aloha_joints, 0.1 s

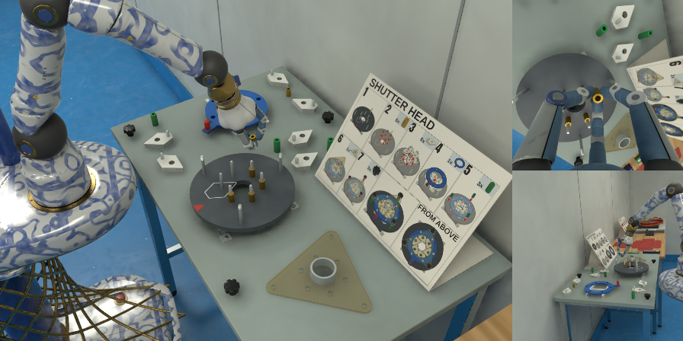R joints 34 16 24 117 7 29 31, 526 -55 150, 35 10 -93, 65 -74 16, 9, tips 0 -14 146, 11 6 145, -10 6 146. Torso joints 534. Base. Camera 278 -1025 994, 18 70 -69, 96 -29 -4
[0.586, 0.272, 0.427, 2.044, 0.116, 0.514, 0.545, 0.07, 0.000, -0.014, 0.146, 0.011, 0.006, 0.145, -0.010, 0.006, 0.146, 0.534, 0.000, 0.000, 0.000]

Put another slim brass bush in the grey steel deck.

[0.669, 0.138, 0.428, 2.160, 0.179, 0.571, 0.462, 0.00, 0.000, -0.005, 0.142, 0.004, 0.002, 0.141, -0.002, -0.002, 0.141, 0.534, 0.000, 0.000, 0.000]
